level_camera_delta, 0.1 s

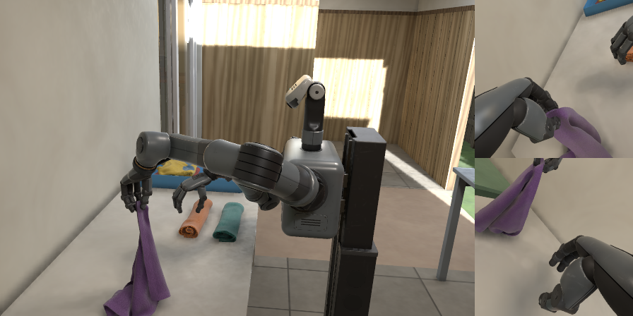R -154 618 1344, -16 99 -5, -93 -17 -31, 50, tips 17 14 123, 27 80 125, 6 80 125, -16 80 121. L -264 506 1111, 9 99 -7, 75 -12 -65, 0, tips 18 -45 120, 25 -60 124, 6 -58 124, -13 -53 121. Base. Camera 1605, 1 30 95, 100 -3 0

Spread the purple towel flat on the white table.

R500500500500500500501t500500500i500500500m500500500r500500500 L499475516507500507500t503478488i499518492m500510496r500499500 B500500500
